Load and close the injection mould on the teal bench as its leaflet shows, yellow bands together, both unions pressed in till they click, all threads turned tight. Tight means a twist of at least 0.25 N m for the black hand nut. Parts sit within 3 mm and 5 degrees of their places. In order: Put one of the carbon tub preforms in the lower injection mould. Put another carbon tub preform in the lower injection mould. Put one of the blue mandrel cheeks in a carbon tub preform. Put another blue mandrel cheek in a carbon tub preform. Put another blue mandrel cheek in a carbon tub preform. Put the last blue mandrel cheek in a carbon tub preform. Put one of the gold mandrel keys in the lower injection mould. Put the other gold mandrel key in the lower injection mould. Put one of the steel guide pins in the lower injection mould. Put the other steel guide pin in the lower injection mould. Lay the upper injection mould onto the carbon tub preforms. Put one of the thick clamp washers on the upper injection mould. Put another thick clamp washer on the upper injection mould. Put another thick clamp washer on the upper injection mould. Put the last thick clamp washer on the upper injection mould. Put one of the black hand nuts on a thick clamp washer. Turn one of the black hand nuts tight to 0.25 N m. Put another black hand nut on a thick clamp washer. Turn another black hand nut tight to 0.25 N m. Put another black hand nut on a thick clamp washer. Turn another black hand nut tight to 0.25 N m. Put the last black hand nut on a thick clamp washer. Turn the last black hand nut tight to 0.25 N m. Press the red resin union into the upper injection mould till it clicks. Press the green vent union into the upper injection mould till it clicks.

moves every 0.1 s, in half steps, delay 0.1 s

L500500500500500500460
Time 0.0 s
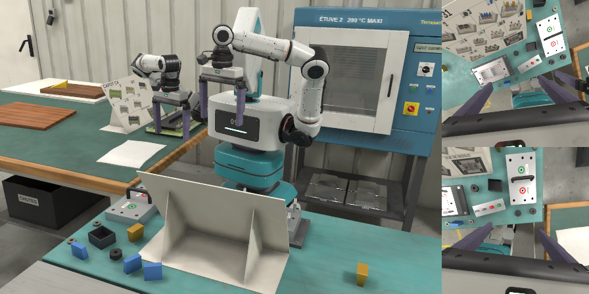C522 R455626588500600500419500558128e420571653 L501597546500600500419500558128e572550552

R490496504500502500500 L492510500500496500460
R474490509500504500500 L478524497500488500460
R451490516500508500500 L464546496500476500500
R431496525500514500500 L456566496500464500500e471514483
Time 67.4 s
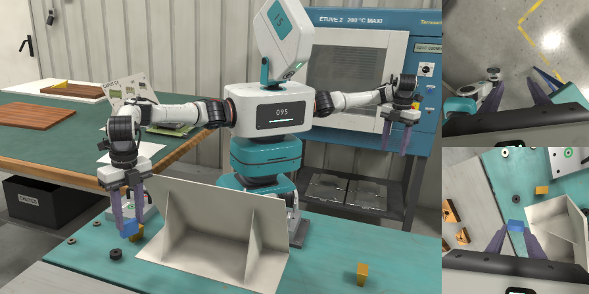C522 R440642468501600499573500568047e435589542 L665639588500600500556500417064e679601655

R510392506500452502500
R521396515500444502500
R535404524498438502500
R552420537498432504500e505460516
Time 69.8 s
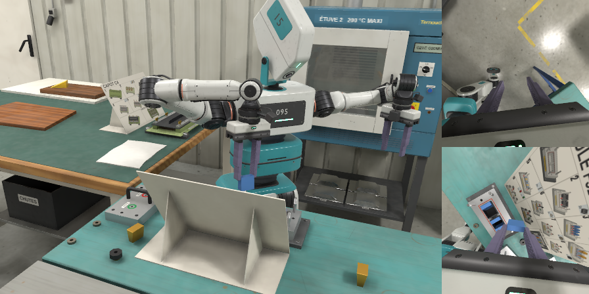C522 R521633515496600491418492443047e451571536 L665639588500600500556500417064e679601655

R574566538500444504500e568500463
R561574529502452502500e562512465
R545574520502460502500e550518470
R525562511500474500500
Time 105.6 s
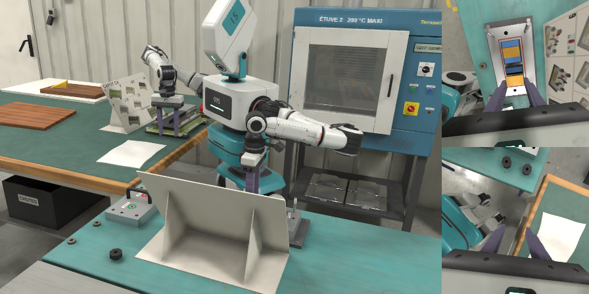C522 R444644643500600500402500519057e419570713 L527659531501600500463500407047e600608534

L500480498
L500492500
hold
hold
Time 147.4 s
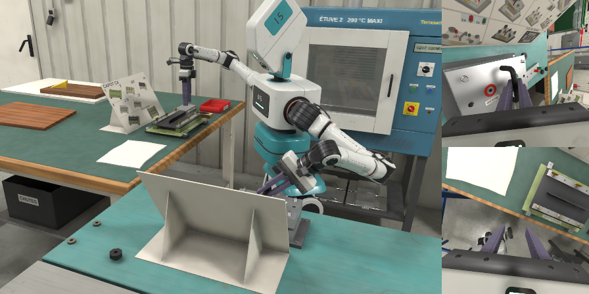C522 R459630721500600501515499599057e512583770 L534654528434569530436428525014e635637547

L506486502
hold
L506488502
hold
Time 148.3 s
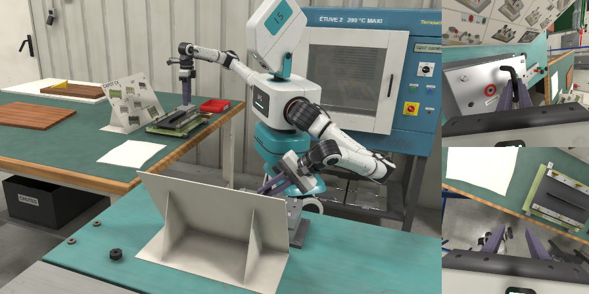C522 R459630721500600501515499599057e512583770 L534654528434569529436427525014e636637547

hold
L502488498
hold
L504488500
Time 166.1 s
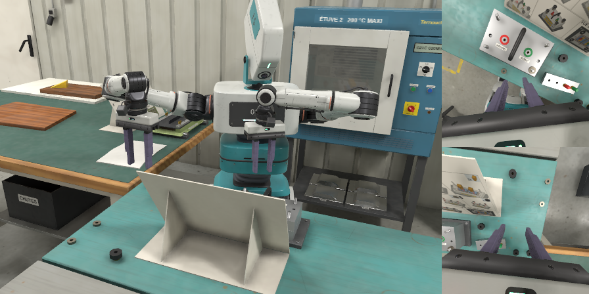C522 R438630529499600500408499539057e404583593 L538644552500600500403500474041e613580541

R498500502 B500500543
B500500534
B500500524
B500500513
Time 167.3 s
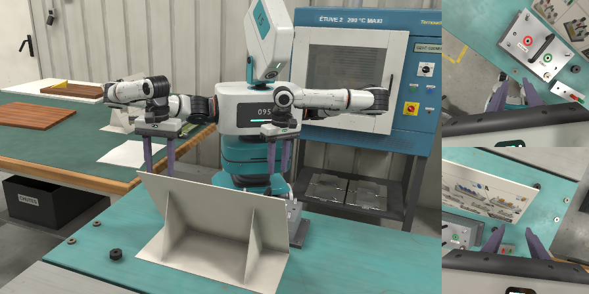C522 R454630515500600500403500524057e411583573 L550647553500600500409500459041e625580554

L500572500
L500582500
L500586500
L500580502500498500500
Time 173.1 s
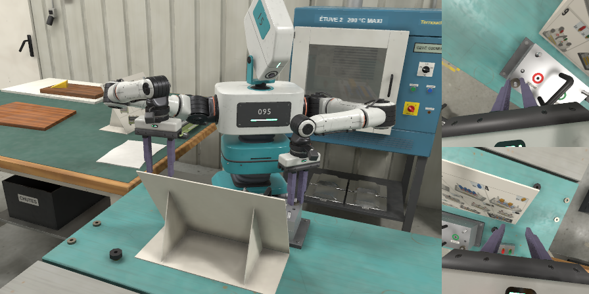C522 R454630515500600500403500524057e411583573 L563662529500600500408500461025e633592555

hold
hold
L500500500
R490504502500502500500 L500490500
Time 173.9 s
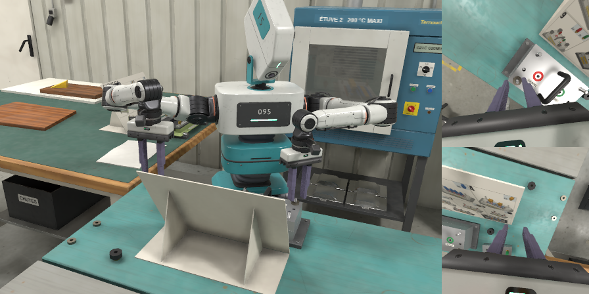C522 R447634517500600500404500530041e408586576 L565657530500600500408500461036e634590556

R421562514500526500500 L582478534
R419566514500528500500 L592488541e577498566
R419566516500530502500 L596494543e576502574
R419566516500530502500 L598496541e572510580
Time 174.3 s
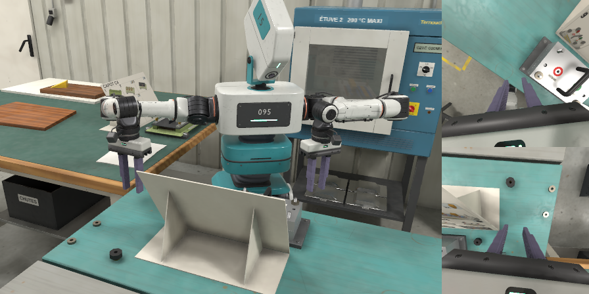C522 R429648520500600500412500548041e403599586 L583652537500600499408499461036e649589567

R421566514500530500500 L598498541e566512585
R421566514500530500500 L598498541502498498500
R421566514500530502500 L598498543
R425566514500526502500 L596498543
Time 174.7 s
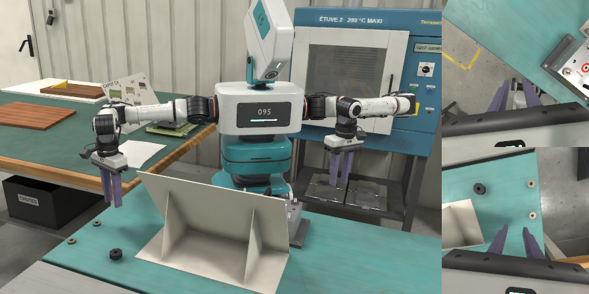C522 R412662523501600500425501567041e401608595 L604652546500600499408500460036e664592586

R433562513500520502500 L598498541
R447552509500514502500 L598500541
R466540506500510500500 L598500541
R482526503 L594502539
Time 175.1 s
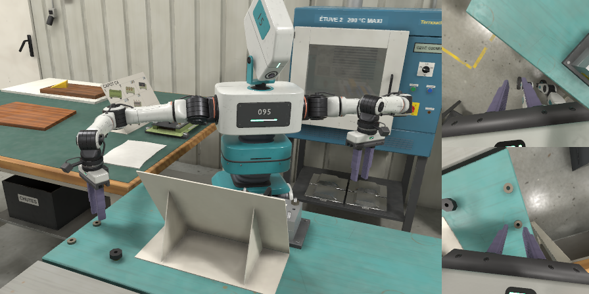C522 R399675526500600501436500576041e400611600 L626651555500600500408500460036e673598609

L586504536500498498500
L569508529
L549512520
L528512509
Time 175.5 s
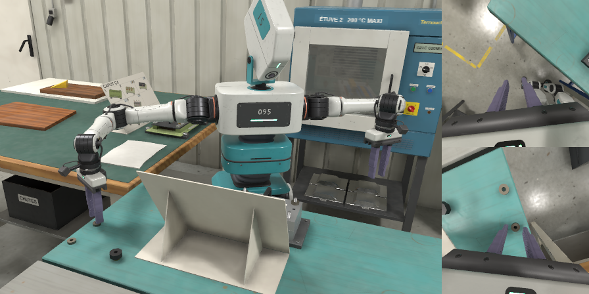C522 R398677526501600500436500577041e400611601 L642653563500600499409500459036e674603627

L510506502
hold
hold
R498512500 L500500500
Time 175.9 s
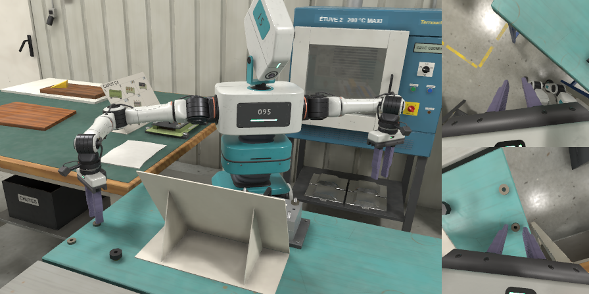C522 R398677526500600500436500577041e400611601 L645654563500600500409500459036e674604630

R498524500
R498526500
R500520500
hold
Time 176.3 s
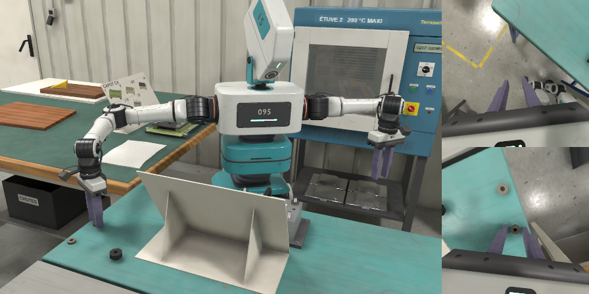C522 R397682526500600501436500577041e400611601 L645654563501600500409500459036e674604630

R500502500
hold
hold
R500500500500500502474
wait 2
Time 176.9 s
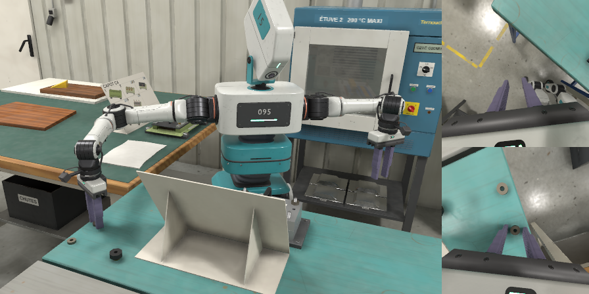C522 R397682526500600500436500577041e400611601 L645654563501600500409500459036e674604630

hold
hold
hold
R504494500
R512482503
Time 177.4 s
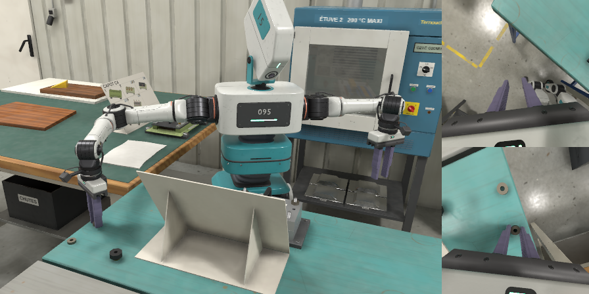C522 R397682526500600500436499577025e400611601 L645654563501600500409500459036e674604630

R530472507
R553472513
R577472518
R593474523500502498500
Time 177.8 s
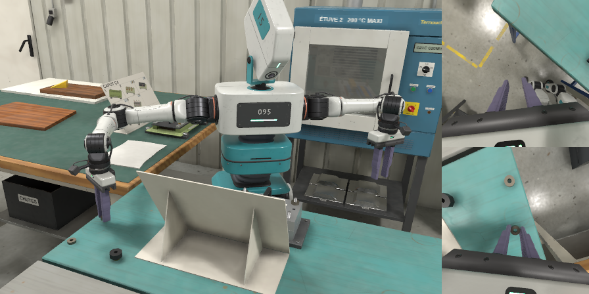C522 R406677528499600500436499577025e400612603 L645654563501600500409500459036e674604630

R603474525
R607474525
R607476523e501490478
R607476519e502484466
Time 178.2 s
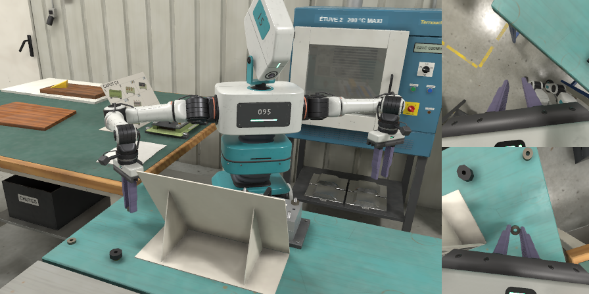C522 R428671533499600499437500578025e400612603 L645654563501600500409500459036e674604630

R607476513e504474452
R610474509502502498500
R610474503
R610476497
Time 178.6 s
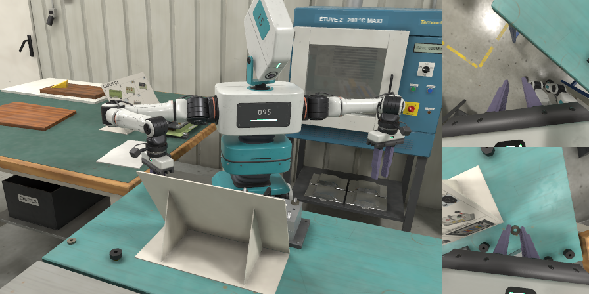C522 R451665536499600500438499578025e401606593 L645654563501600500409500459036e674604630

R611476491e532436411
R611474485e547432406
R609474479e561430407
R607476475500502498500
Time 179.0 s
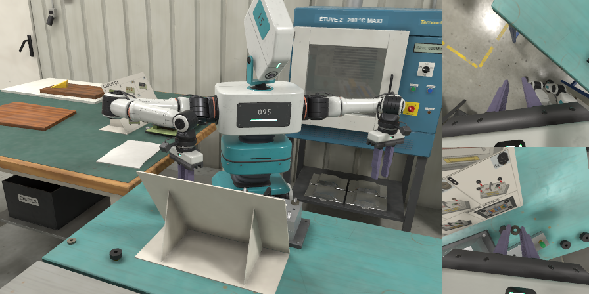C522 R475660534499600500438499578025e409592573 L645654563501600500409501459036e674604630

R608476471
R608476469
R606480469e585462434
R600484471e585470444
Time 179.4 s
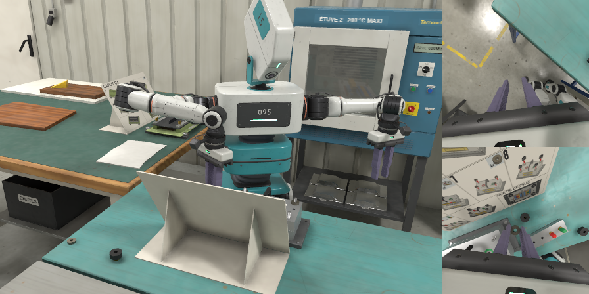C522 R498655528499600500438499579025e426580554 L645654563501600500409501459036e674604630

R581494478e568480459
R553506485e545492474
R528510491
R510506496
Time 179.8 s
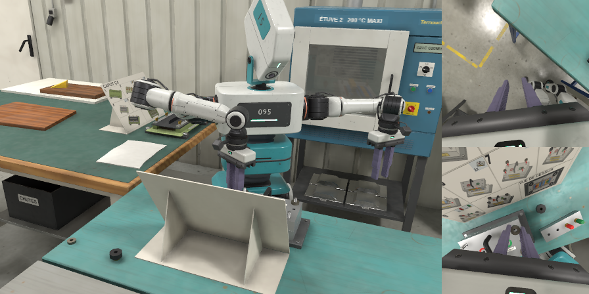C522 R512654523499600500438499579025e441575545 L645654563501600500409500459036e674604630

hold
hold
R500502500
R498508500498500500500
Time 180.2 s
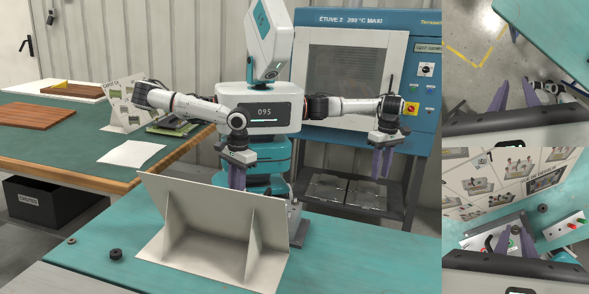C522 R513655523500600500438500579025e442576544 L645654563501600500409500459036e674604630

R498518500
R500526500
R500528498
R500524500
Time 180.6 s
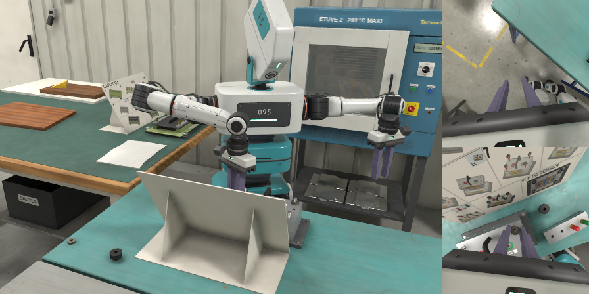C522 R513659523500600499438500579025e442577543 L645654563501600500409500459036e674604630

R500512500
hold
R500500500
hold
R500500500500500500516
hold
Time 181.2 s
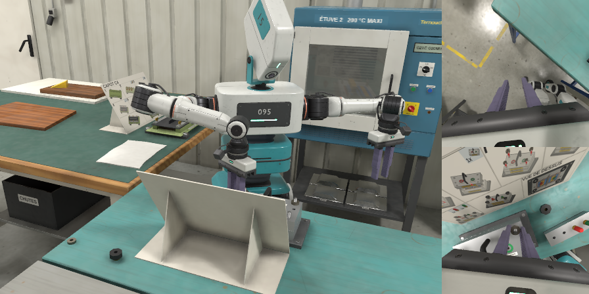C522 R513662523500600499438500579025e442579543 L645654563501600500409500459036e674604630

hold
hold
R500498500
R500484500
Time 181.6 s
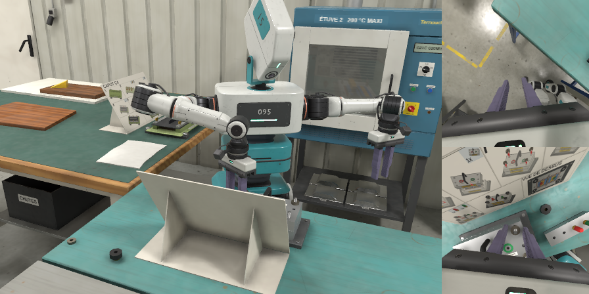C522 R513662523500600499438500579041e442579543 L645654563501600500409500459036e674604630

R494470502
R472464509500502500500
R447466517
R421480524500504500500e425504552
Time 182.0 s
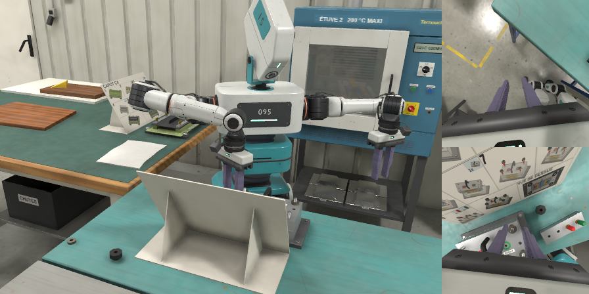C522 R509655524500600499439500579041e439577545 L645654563500600500409500459036e674604630

R402496529e411518566
R396508531502504500500e408534574
R394516531502506500500e416546578
R394518529502506502500e422554584
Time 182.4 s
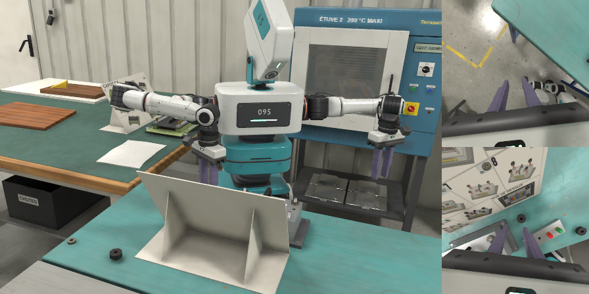C522 R488655531501600499442501581041e421581559 L645654563500600500409500459036e674604630

R392518529502506502500e431560591
R393520523500506502500
R391520517500506502500
R390520507502506502500
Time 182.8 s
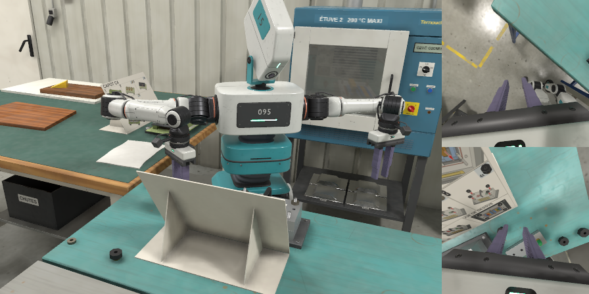C522 R465659536501600499445502584041e405595579 L645654563500600500409500459036e674604630

R390520497502506502500
R391522487502506504500
R391522479500506504500
R393520469500506504500
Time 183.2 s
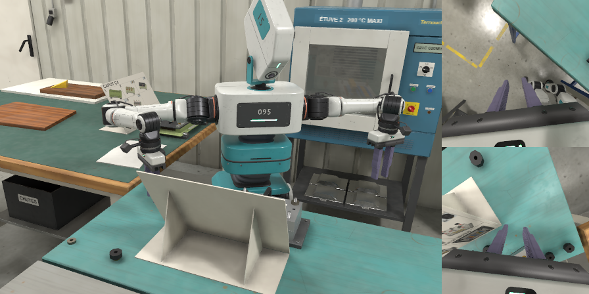C522 R442663535501600500449501586041e400608596 L645654563500600500409500459036e674604630

R396520459500508502500
R400518449500506502500
R403518443500506502500
R407518435500506504500
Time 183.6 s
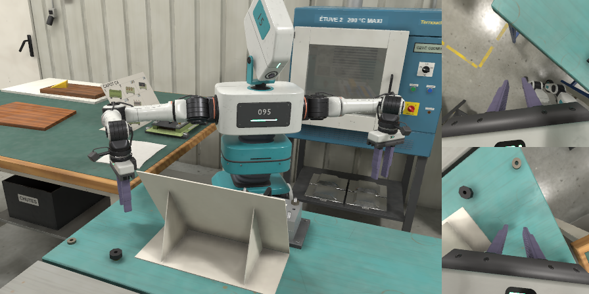C522 R420667526501600500453500588041e400609599 L645654563500600500409500459036e674604630

R409520433500506504500
R409520431
R409518433498504502500
R417520436498504502500e523472435
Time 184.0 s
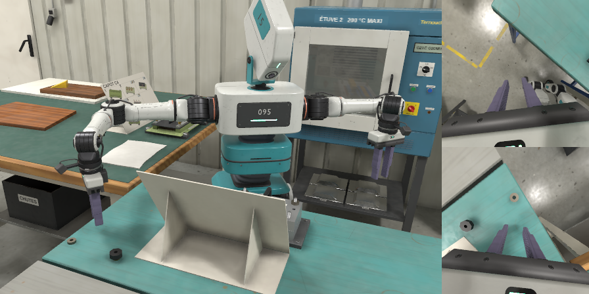C522 R400671513501600501456500590041e402604589 L645654563501600500409500459036e674604630

R427524442498504504500e526476429
R444522455
R463522472
R481512485
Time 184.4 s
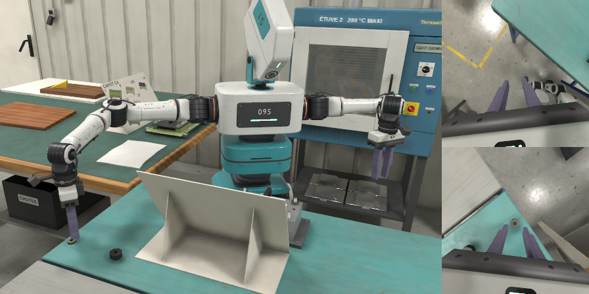C522 R387676503501600501459500591041e407599575 L645654563501600500409500459036e674604630

hold
hold
R500500498
R500502498
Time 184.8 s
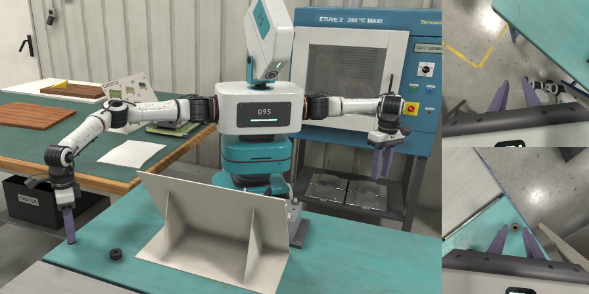C522 R385677501500600500459500591041e408600572 L645654563501600500409500459036e674604630

R500512498
R500522498
R500524500
R500518500
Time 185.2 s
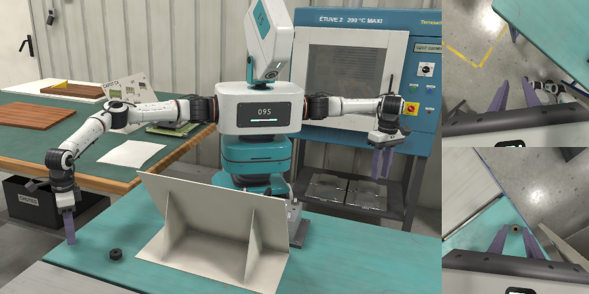C522 R385680501500600500459500591041e408600572 L645654563501600500409500459036e674604630

R500510500
hold
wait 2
R500500500500500500474
hold
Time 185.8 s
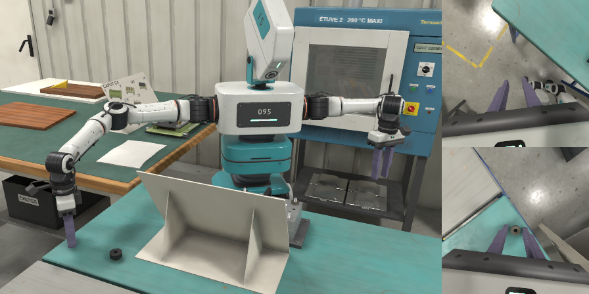C522 R385682501500600500459500591041e408601571 L645654563501600500409500459036e674604630

hold
hold
hold
hold
R500490500
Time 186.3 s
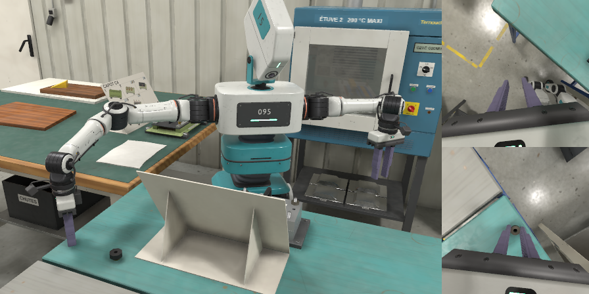C522 R385682501500600500459500591026e408601571 L645654563501600500409500459036e674604630

R502476500
R508458502
R520440507
R539432518
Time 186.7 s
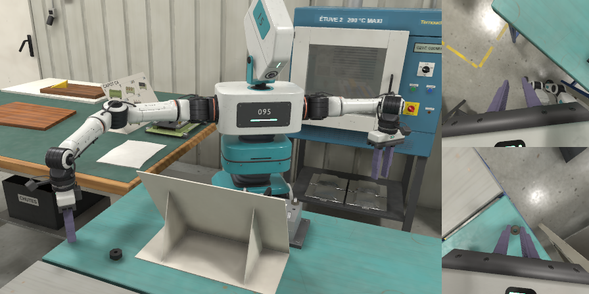C522 R386677501500600500459500591026e408600573 L645654563501600500409500459036e674604630

R563434529
R582446538
R594462541502502498500
R598476543
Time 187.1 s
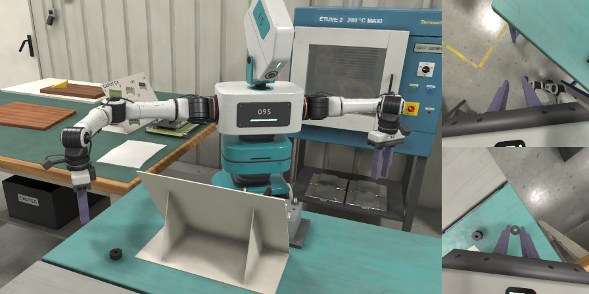C522 R398664507499600499459500591026e404600582 L645654563501600500409500459036e674604630

R602482543
R604484543
R604486545
R604488543
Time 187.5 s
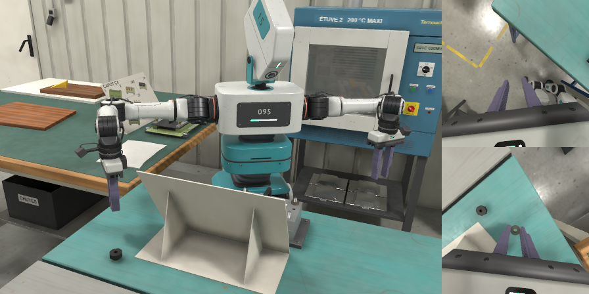C522 R420659516499600499459500591026e402602588 L645654563501600500409500459036e674604630

R604486539
R606486533
R609486529e512470469
R611486523e518460455
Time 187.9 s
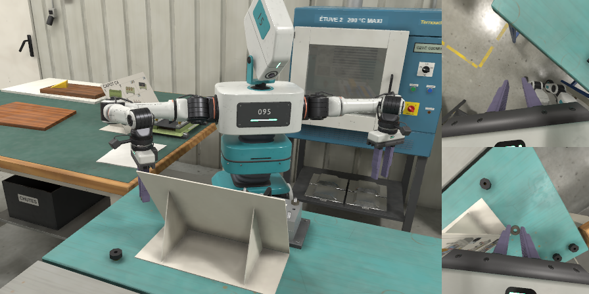C522 R442655524499600499460500591026e403601586 L645654563501600500409500459036e674604630

R611484517e525450447
R613486514502502498500
R614484506
R614486500
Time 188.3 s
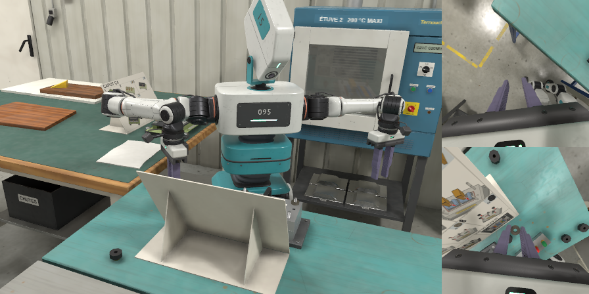C522 R466652528499600500460500592026e408590575 L645654563501600500409500459036e674604630

R612484494500500496500
R613484490e576450430
R613486484e583452432
R611486475e589462436
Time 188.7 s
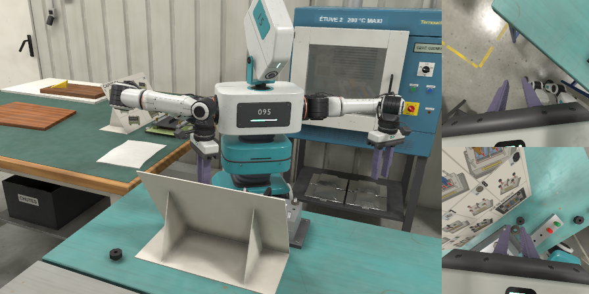C522 R490648526499600500460500592026e422579558 L645654563501600500409501459036e674604630

R612486471e595472441
R610486467e599476449
R608486465
R606486465
